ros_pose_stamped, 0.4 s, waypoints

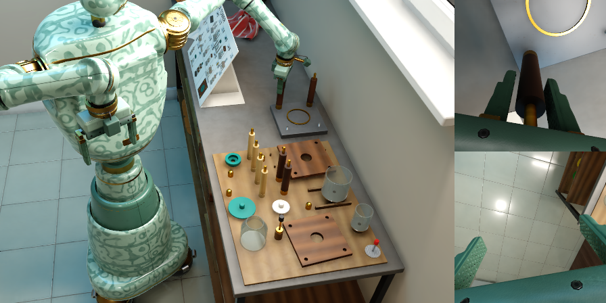R 430 -181 489, 1 0 -100, 0 100 0, 110. L 157 664 130, 0 0 -100, 51 -86 0, 34. Base. Camera 1249 -489 1314, -55 45 -70, 61 79 3
right_pose: {position: {x: 0.4300, y: -0.1806, z: 0.4891}, orientation: {x: 0.000, y: 1.000, z: -0.002, w: 0.003}}
right_gripper: {position: 0.1100}
left_pose: {position: {x: 0.1568, y: 0.6644, z: 0.1300}, orientation: {x: -0.964, y: -0.267, z: -0.002, w: 0.000}}
left_gripper: {position: 0.0343}
base: {forward: 0.0000, left: 0.0000, turn_left: 0.000}

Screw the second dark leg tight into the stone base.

right_pose: {position: {x: 0.4301, y: -0.1804, z: 0.4891}, orientation: {x: 0.000, y: 1.000, z: -0.002, w: 0.002}}
left_pose: {position: {x: 0.1564, y: 0.6653, z: 0.1300}, orientation: {x: -0.928, y: -0.374, z: -0.006, w: 0.002}}
left_gripper: {position: 0.0342}
base: {forward: -0.0001, left: 0.0000, turn_left: 0.000}
